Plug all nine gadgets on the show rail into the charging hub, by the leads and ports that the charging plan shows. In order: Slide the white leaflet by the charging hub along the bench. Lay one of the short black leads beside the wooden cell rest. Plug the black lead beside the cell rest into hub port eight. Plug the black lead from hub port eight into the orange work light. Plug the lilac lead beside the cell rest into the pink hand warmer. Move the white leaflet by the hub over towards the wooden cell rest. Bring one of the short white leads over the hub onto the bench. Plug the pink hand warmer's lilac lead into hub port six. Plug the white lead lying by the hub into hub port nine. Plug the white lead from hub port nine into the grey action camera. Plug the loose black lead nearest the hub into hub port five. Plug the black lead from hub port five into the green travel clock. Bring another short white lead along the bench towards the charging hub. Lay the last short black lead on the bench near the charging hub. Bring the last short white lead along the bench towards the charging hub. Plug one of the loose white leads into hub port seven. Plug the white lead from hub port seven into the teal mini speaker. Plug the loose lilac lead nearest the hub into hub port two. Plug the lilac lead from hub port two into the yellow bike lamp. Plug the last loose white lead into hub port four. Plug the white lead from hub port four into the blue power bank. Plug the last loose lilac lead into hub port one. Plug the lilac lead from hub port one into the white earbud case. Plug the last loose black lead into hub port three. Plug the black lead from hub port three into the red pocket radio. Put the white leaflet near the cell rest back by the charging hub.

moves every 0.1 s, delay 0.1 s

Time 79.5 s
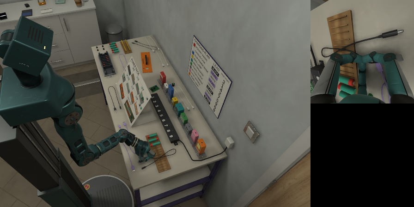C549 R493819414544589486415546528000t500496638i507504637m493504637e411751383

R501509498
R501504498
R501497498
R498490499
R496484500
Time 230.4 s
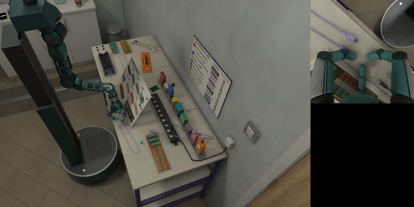C549 R440818487512597481453523585031t500477636i520512636m479512636e360750515

R497500509
R498499506
R499497503
R499494501
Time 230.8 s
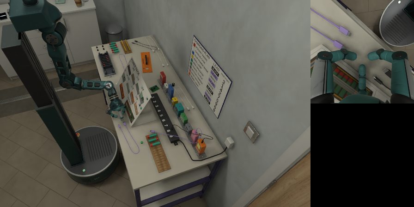C549 R438818491512597481453523586031t500477636i520512636m479512636e359750514

R499488499
R497483499
R497479499
R497478499
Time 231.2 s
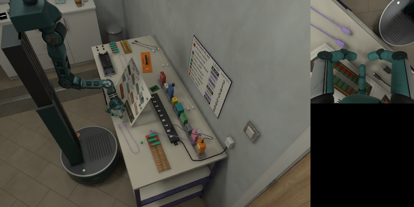C549 R438813491512597481453523586031t500477636i520512636m479512636e357750514

R498486499
R499495499
hold
hold
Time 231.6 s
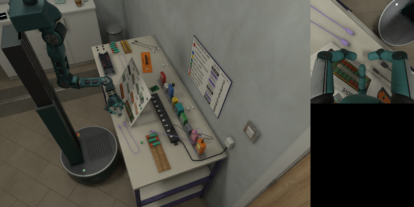C549 R437807491512597481453522586031t500477636i520512636m479512636e356750514

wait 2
Ri493496502m507496502
hold
Ri493496502m507496502
Ri493496502m507496502
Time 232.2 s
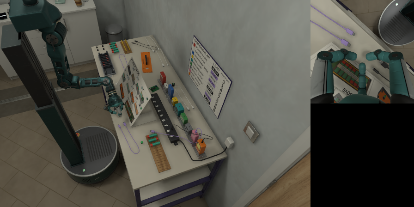C549 R437807491512597481453522586023t500477636i515509638m484509638e356750514

Ri496498502m505497502
Ri498499503m502499503
Ri501501504m499500504
Ri502501504m498501504
Ri503502505m497502505
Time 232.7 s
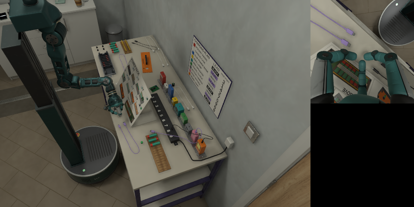C549 R437807491512597481453522586018t500477636i512507644m488507643e356750514

Ri503502504m497502504
Ri504502504m496502504
Ri504502504m496502504
Ri504502504m496502504
Ri504502504m496502504
hold
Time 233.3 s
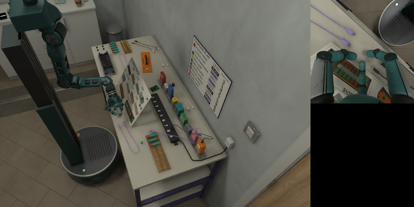C549 R437807491512597481453522586028t500477636i519511651m481511651e356750514

hold
hold
hold
hold
hold
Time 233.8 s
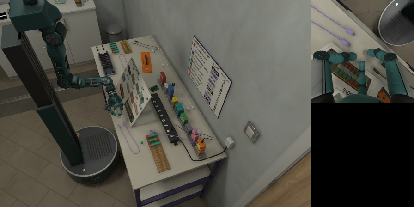C549 R437807491512597481453522586031t500477636i521512653m480512653e356750514

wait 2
R505502488
R510504476501500501500
R512504470
R513504470501500501500
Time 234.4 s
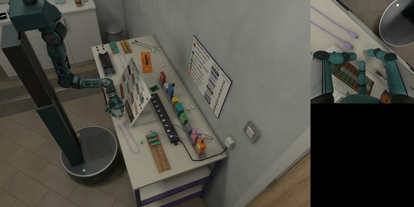C549 R439808486511598482453522586031t500477636i521512653m480512653e358750515

R512504470501500501500
R511504472
R508506481
R504509491500499500500
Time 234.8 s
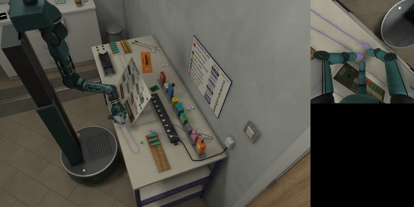C549 R444810474510598484453519586031t500477636i521512653m480512653e366751515

R501509497
R500507499
R500505500
R499506501
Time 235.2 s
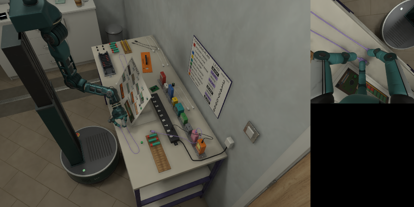C549 R445813471510598484452519586030t500477636i520512653m480511652e368751514

R498506504m498501501
R497506507m496502502
R495505512i503502501m494503503
R493505517i506503502m492505504
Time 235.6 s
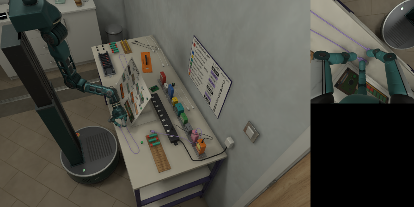C549 R445814472511598483452520586026t500477636i518510651m482510651e368751514

R491505520i508505503m490506505
R491505521i509505503m488507504
R492503520i504502501m492505502
R493501520i498499499m499500499
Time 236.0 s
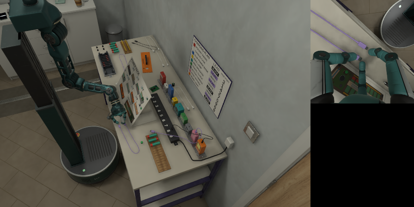C549 R442815479510598483452520586036t500477636i524514654m476514654e364751515

R493502520i493496498m505497498
R493501519i489494496m509495496
R494500516i490494497m512493496
R496500513i498499499m506496498
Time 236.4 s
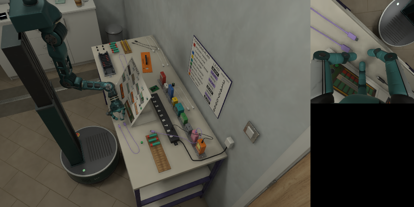C549 R439815487510598483452519586030t500477636i519511652m479512652e360750515

R497500509i504502501m499500501
R498499506i505503502m495503502
R499497503i504502502m495503502
R500493501
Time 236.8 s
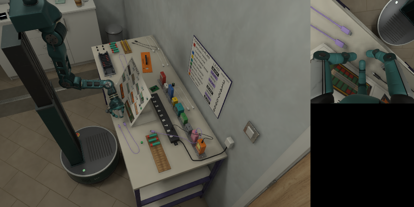C549 R438815491510598483452519586026t500477636i518511651m483510651e359750514

R499488499
R497484499
R496481499
R497481499
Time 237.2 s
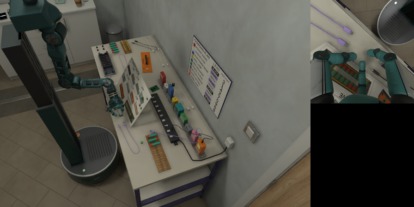C549 R437810491510598484452519586029t500477636i520511653m480511652e357750514

R498488499
hold
hold
hold
